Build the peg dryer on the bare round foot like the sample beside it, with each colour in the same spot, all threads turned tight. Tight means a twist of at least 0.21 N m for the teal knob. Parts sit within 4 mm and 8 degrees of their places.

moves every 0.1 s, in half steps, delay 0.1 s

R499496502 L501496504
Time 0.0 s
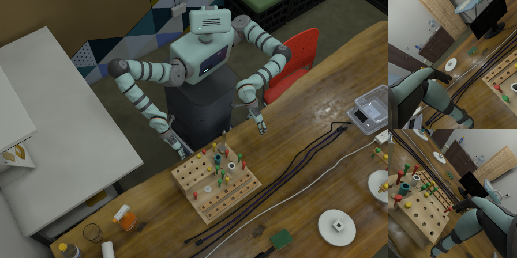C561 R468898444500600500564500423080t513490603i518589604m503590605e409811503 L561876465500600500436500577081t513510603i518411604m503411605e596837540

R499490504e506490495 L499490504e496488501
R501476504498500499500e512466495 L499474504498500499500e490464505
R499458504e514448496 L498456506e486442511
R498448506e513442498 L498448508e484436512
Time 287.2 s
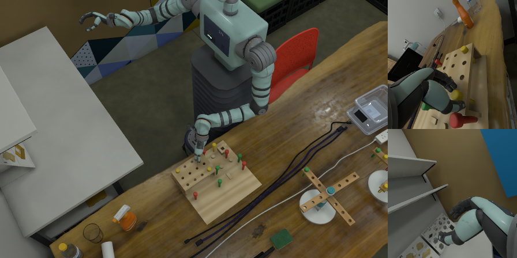C561 R362813570419523446442485580042t513512604i518567605m503567605e436853627 L494933454500600500517500599031t513482605i518439605m504438606e570882496

Lt500494500i500505500m500507499
Li500510500m500511499
Lt500494500m500506500
Lt500495500i500505500m500505500
Lt500496500i500503500m500503500
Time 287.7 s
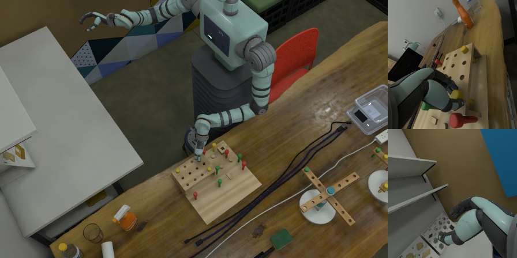C561 R362813569419523446442485580042t513512604i518567605m503567605e436853626 L494933454500600500517500599018t513477605i518447605m504447605e570882496

Lt500499499m500501499
Lt500495498i499505498m500501499
Lt500493498i499505498m500501499
L502482501t500492498i499506498m500503499
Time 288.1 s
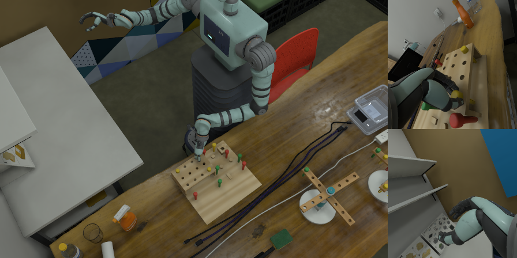C561 R362813569419523446442485580042t513512604i518567605m503567605e436853626 L494933454500600500517500599015t513476604i518449606m504448605e570882496

L502452501e503502503
L504430501e501502504
L502422499t501492498e496502505
L500424500e494498492
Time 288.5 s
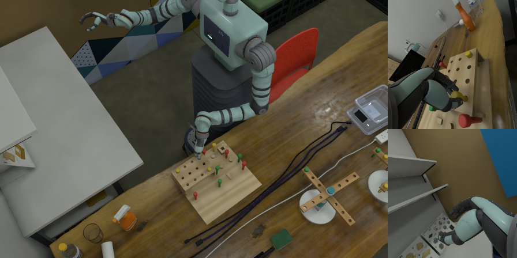C561 R362813569419523446442485580042t513512604i518567605m503567605e436854627 L494924454500600500517500599014t513475604i518450605m503448605e571882497

L502434501t501490497i500506498m500503499e492498491
L522448490500494500500e503500503
L556460471500484500500i500507498m500504499e522500511
L590470455500476500500
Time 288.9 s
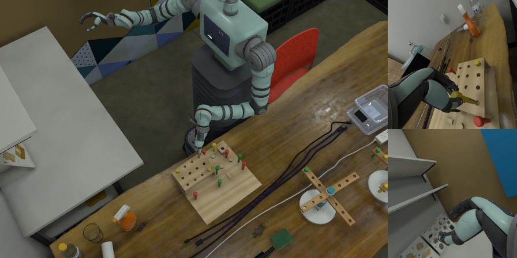C561 R362813569419523446442485580042t513512604i518567605m503567605e436854626 L496910453500600500515500599013t513474604i518450605m503448605e570882496

L609476446500472500500
L617478440498468499500
L620480439499468498500
L619480441499468498500
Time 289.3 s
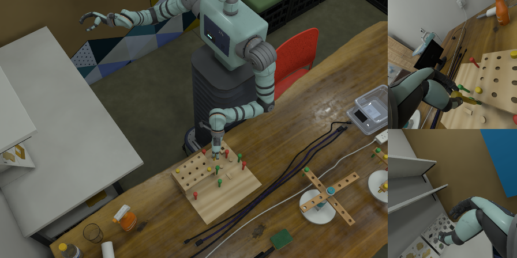C561 R363813570419523446442485580042t513512604i518567605m503567605e436853627 L517905441499600500495500600012t513474604i518451605m503448605e580881500

L621478444498468499500e539492503
L621480448500466500500e538490499
L622480452501466498500e534490499
L626478455499468498500e532488499
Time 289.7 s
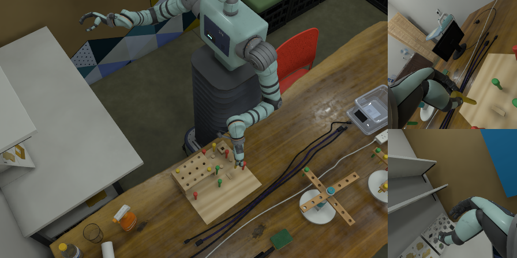C561 R363813569419523446442485580042t513512604i518567605m503567605e436854626 L543901429499600501471499596012t513474604i518451605m503448605e588879501

L626478462499468498500e532488499
L626478468498466499500e530488496
L627478472498466499500e530486496
L630478477501466498500e531484494
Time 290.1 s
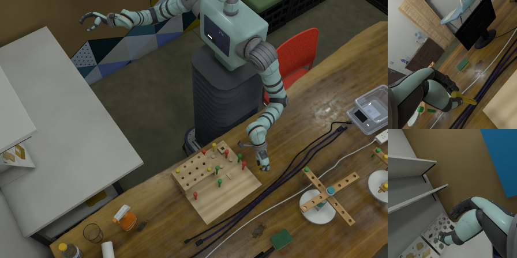C561 R363813569419523446442485580042t513512604i518567605m503567605e436854626 L570896420499600500449499586012t513474604i518451605m503448605e595877500

L630478482501466498500e531482492
L632478484498466499500e534482491
L633478487499464498500e534480489
L631478488501466498500
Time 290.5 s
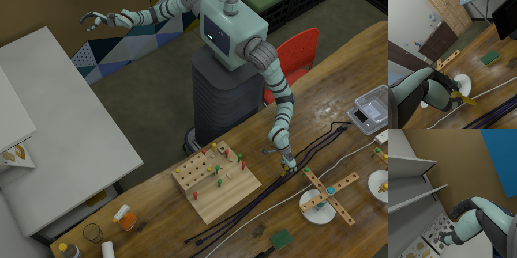C561 R363813569419523446442485580042t513512604i518567605m503567605e436854626 L598892415499600500429499570012t513474604i518451605m503448605e602873499

L627478487501468498500
L607486492499472498500
L572498496498480499500
L538504497
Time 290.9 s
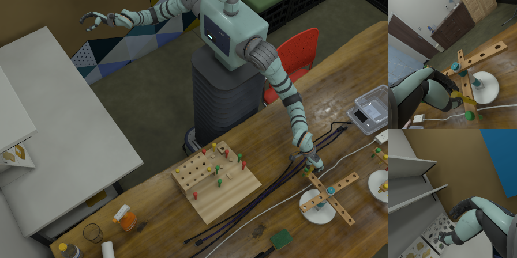C561 R363813569419522446442485580042t513512604i518567605m503567605e436854626 L625888412499600500414499552012t513474604i518451605m503448605e608868495

L515502498501496498500
L502498501
hold
hold
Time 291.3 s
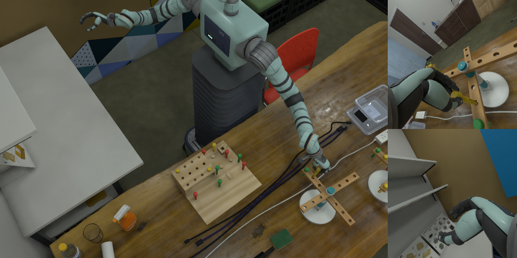C561 R363813569419523446442485580042t513512604i518567605m503567605e436854626 L630889412500600501412499548012t513474604i518451605m503448605e610867494

hold
hold
L498498501
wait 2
L499496502
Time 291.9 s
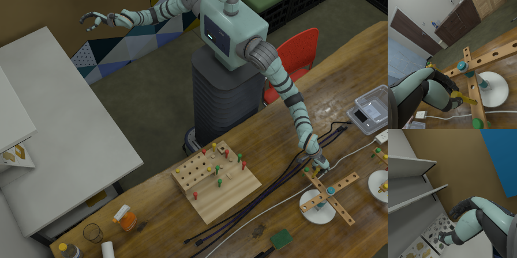C561 R363813569419523446442485580042t513512604i518567605m503567605e436854626 L629889412500600501412500548012t513474604i518451605m503448605e610867494

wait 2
L498500499502500494500
L497502497503500490500
L497502497505500489500
L497502497505500491500e504494493
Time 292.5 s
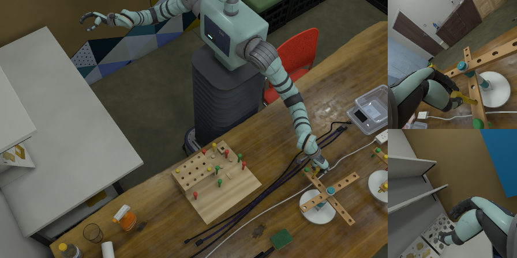C561 R363813569419523446442485580042t513512604i518567605m503567605e436854626 L629889412504600502412502548012t513474604i518451605m503448605e609867494

L499508498504500495500
L499516502
L501530502
L501544502
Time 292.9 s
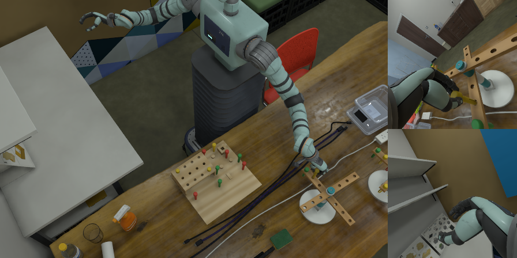C561 R363813569419523446442485580042t513512604i518567605m503567605e436854626 L629892411508600504412505548012t513474604i518451605m503448605e610867493

L501554502t502491498m501505498
L501558502
L501546502
L499528502
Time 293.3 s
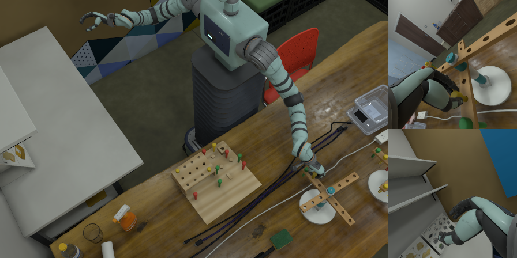C561 R363813569419523446442485580042t513512604i518567605m503567605e436854626 L629904411508600505412505548013t513475604i518451605m504448605e609868495

L499512502
hold
hold
Lt500495499i499503499m500502499
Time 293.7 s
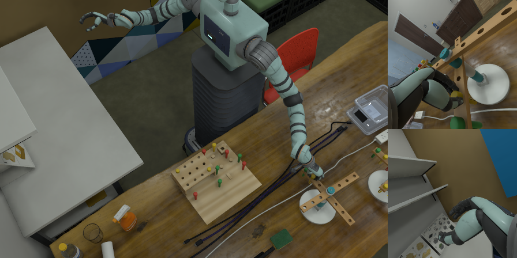C561 R363813569419523446442485580042t513512604i518567605m503567605e436854626 L629908412508600504412505548012t514475604i518451605m504449605e609868496

Lt499500500i500501500m500501500
Lt500501500i500499500m500499500
Lt500502500i500498500m500498500
Lt500502500i500498500m500497500
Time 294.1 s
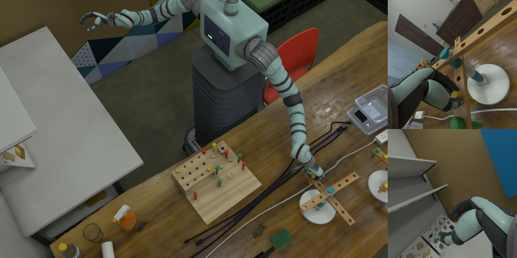C561 R363813569419523446442485580042t513512604i518567605m503567605e436854626 L629908412508600504412505548015t514476605i518450605m504448605e609868496

Lt500503500i500497500m500497500
Lt500506500i500491500m500493500
Lt500505500
Lt499503500m500495500
